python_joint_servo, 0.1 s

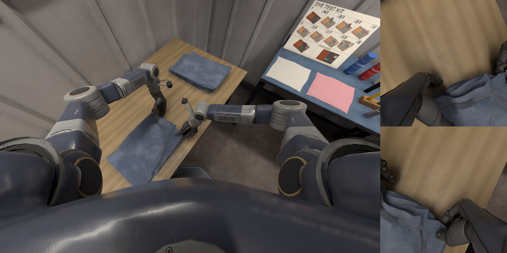R joints 24 56 -110 85 66 -54 119, 350 59 858, -42 69 -58, 46 -39 -80, 6, tips 15 33 126, 22 53 126, 4 54 127, -13 48 122, -28 49 110. L joints 22 65 -93 43 82 -86 -1, 470 188 885, -77 23 -59, -50 34 79, 96, tips 15 12 123, 21 -105 124, 4 -106 126, -13 -107 121, -28 -105 102. Torso joints 700. Base. Head 0 66. Camera 94 1 1538, 41 0 -91, 0 -100 0
right.servo_j([0.417, 0.973, -1.919, 1.480, 1.151, -0.942, 2.076])
right.gripper.move(0.006)
right.move_thumb(0.015, 0.033, 0.126)
right.move_index(0.022, 0.053, 0.126)
right.move_middle(0.004, 0.054, 0.127)
right.move_ring(-0.013, 0.048, 0.122)
right.move_little(-0.028, 0.049, 0.110)
left.servo_j([0.377, 1.130, -1.615, 0.751, 1.439, -1.507, -0.020])
left.gripper.move(0.096)
left.move_thumb(0.015, 0.012, 0.123)
left.move_index(0.021, -0.105, 0.124)
left.move_middle(0.004, -0.106, 0.126)
left.move_ring(-0.013, -0.107, 0.121)
left.move_little(-0.028, -0.105, 0.102)
torso.move(0.700)
base.move(0.000, 0.000, 0.000)
head.move(0.001, 1.150)

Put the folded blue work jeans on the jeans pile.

right.servo_j([0.422, 0.983, -1.912, 1.496, 1.152, -0.953, 2.081])
right.gripper.move(0.000)
right.move_thumb(0.017, 0.058, 0.117)
right.move_index(0.020, 0.039, 0.121)
right.move_middle(0.004, 0.045, 0.122)
right.move_ring(-0.013, 0.047, 0.122)
right.move_little(-0.028, 0.050, 0.110)
left.servo_j([0.379, 1.126, -1.608, 0.754, 1.443, -1.514, 0.008])
left.move_thumb(0.015, 0.012, 0.124)
left.move_middle(0.004, -0.106, 0.125)
left.move_little(-0.028, -0.104, 0.102)
